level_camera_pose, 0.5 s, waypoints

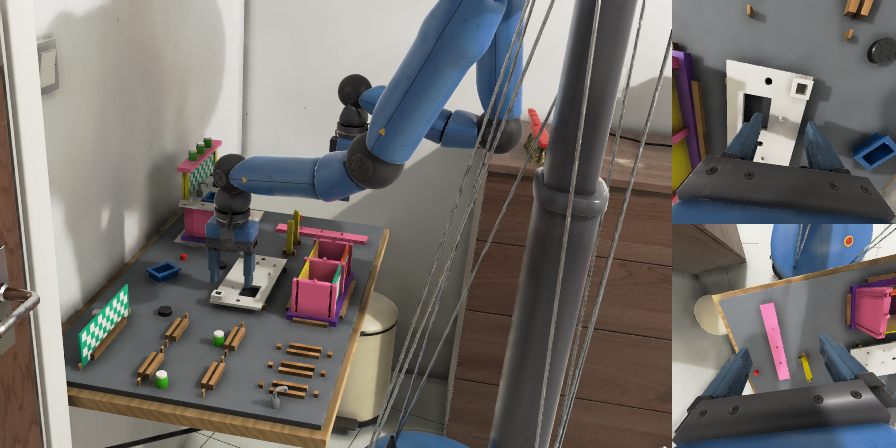R 69 620 1631, 0 100 0, -20 0 -98, 94. L -160 728 1363, 1 100 0, -98 1 18, 59. Base. Camera 1536, 3 40 92, 100 -7 0
R517655658500600500480500402094 L460682591501600500402501518059 B500500500

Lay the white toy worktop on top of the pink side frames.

L460686591500600500402500518059
